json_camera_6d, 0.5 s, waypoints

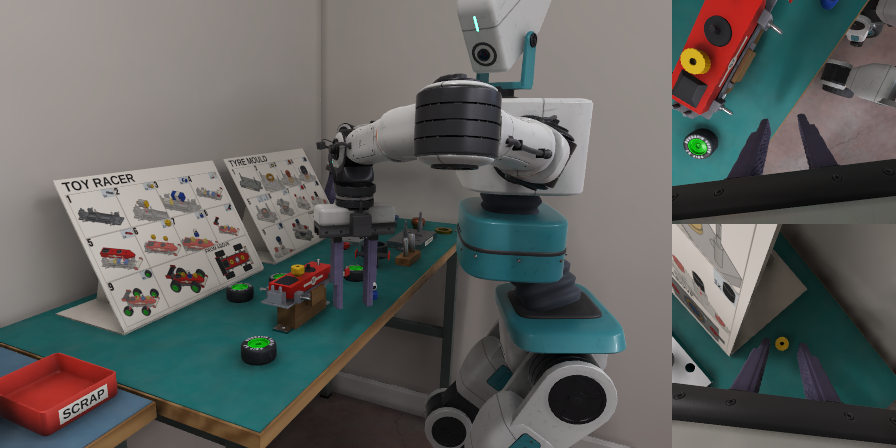R -32 -62 1720, -28 95 14, -27 -22 94, 42. L 29 130 863, -1 97 22, 97 -5 25, 42. Base. Camera 392, 1 -97 -22
{"right": {"position": [-0.032, -0.062, 1.720], "rotation": [-0.920, -0.227, -0.320, -0.273, -0.216, 0.938], "gripper": 0.042}, "left": {"position": [0.029, 0.130, 0.863], "rotation": [-0.259, -0.219, 0.941, 0.966, -0.051, 0.254], "gripper": 0.042}, "base": [0.000, 0.000, 0.000]}

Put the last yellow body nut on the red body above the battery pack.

{"right": {"position": [-0.035, -0.018, 1.727], "rotation": [-0.919, -0.233, -0.317, -0.267, -0.219, 0.938], "gripper": 0.042}, "left": {"position": [0.029, 0.130, 0.863], "rotation": [-0.257, -0.220, 0.941, 0.966, -0.050, 0.252], "gripper": 0.042}, "base": [0.000, 0.000, 0.000]}
